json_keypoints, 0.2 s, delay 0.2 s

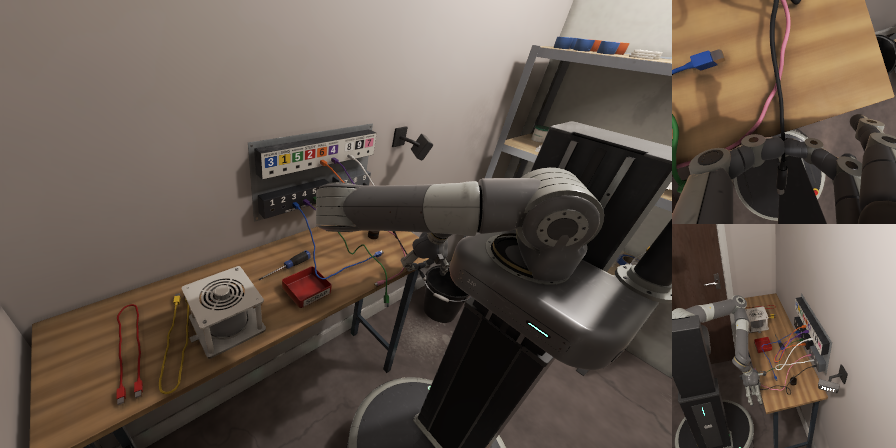R -126 -346 830, -10 -28 -96, -94 33 0, 0, tips 0 -11 158, 30 95 176, 0 8 161, -30 94 177. Base. Camera 655 162 1562, -52 -66 -55, -81 58 7
{"arm": {"points": [-114.1, -312.7, 944.6, -116.1, -349.3, 829.9, -135.0, -342.6, 829.8], "thumb": [0.0, -11.2, 158.4], "index": [30.3, 94.6, 176.2], "middle": [0.0, 8.3, 161.0], "ring": [-30.3, 94.4, 176.5]}, "base": [0.0, 0.0, 0.000]}

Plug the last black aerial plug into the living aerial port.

{"arm": {"points": [-116.3, -312.1, 944.0, -117.4, -346.7, 828.7, -136.3, -340.2, 828.7], "thumb": [0.0, -1.4, 151.7], "index": [30.3, 91.2, 178.1], "middle": [0.0, -9.7, 150.0], "ring": [-30.3, 91.0, 177.4]}}
